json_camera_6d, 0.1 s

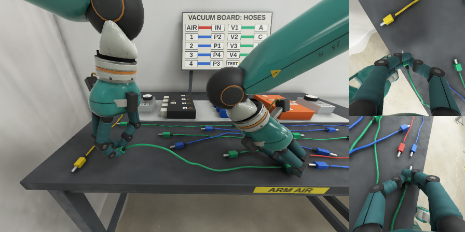R 256 106 284, 70 66 29, 28 12 -95, 0, tips 0 -7 142, 12 -3 141, -12 13 147. L -120 64 271, -19 86 47, 53 -32 79, 0, tips 0 8 143, 12 1 143, -12 -14 146. Base. Head 0 29. Camera 247, 0 -88 -48
{"right": {"position": [0.256, 0.106, 0.284], "rotation": [0.658, -0.746, 0.105, 0.285, 0.117, -0.951], "gripper": 0.000, "thumb": [0.000, -0.007, 0.142], "index": [0.012, -0.003, 0.141], "middle": [-0.012, 0.013, 0.147]}, "left": {"position": [-0.120, 0.064, 0.271], "rotation": [-0.829, -0.397, 0.394, 0.526, -0.317, 0.789], "gripper": 0.000, "thumb": [0.000, 0.008, 0.143], "index": [0.012, 0.001, 0.143], "middle": [-0.012, -0.014, 0.146]}, "base": [0.000, 0.000, 0.000], "head": [0.001, 0.500]}

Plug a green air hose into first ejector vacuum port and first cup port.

{"right": {"position": [0.256, 0.108, 0.284], "rotation": [0.660, -0.743, 0.109, 0.286, 0.115, -0.951], "gripper": 0.000, "thumb": [0.000, 0.017, 0.127], "index": [0.012, -0.016, 0.134], "middle": [-0.012, -0.016, 0.132]}, "left": {"position": [-0.120, 0.064, 0.271], "rotation": [-0.829, -0.398, 0.393, 0.526, -0.317, 0.789], "gripper": 0.000, "thumb": [0.000, -0.001, 0.139], "index": [0.012, 0.005, 0.142], "middle": [-0.012, 0.002, 0.139]}, "base": [0.000, 0.000, 0.000], "head": [0.001, 0.500]}
